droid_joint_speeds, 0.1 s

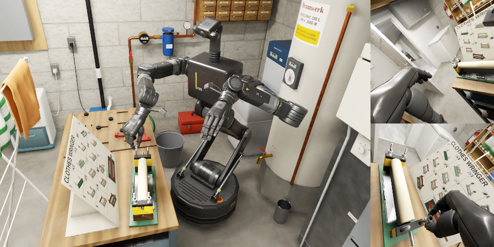R joints 102 -1 -92 53 67 -69 55, 662 61 159, 1 0 -100, 100 7 1, 2, tips 16 34 125, 16 59 126, 6 45 63, -10 43 56, -22 42 51. L joints 94 72 -62 124 54 -84 59, 495 331 273, 34 7 -94, -92 -18 -35, 96, tips 15 12 123, 21 -106 124, 4 -106 125, -13 -107 122, -28 -104 102. Torso joints 240. Base. Camera 1239 829 881, -64 -54 -54, -66 75 3

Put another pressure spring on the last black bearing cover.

[-0.15, 0.01, -0.05, 0.03, -0.12, 0.09, 0.08, 1.00, 0.000, 0.000, 0.000, 0.000, 0.000, 0.000, 0.000, 0.000, 0.000, 0.000, 0.000, 0.000, 0.000, 0.000, 0.000, 0.00, 0.00, 0.00, 0.00, 0.00, 0.00, 0.00, 0.00, 0.000, 0.000, 0.000, 0.000, 0.000, 0.000, 0.000, 0.000, 0.000, 0.000, 0.000, 0.000, 0.000, 0.000, 0.000, 0.000, 0.000, 0.000, 0.00]
